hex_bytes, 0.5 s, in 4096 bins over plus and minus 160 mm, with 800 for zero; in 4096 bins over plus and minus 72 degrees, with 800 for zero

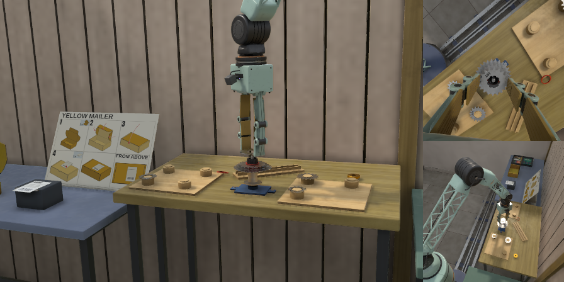R 110 320 1407, -1 100 1, -40 -1 92, 71. Base. Camera 463, -1 21 98, 100 4 0

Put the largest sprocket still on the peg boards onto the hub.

7FF7FB82B800800800A4E800800800
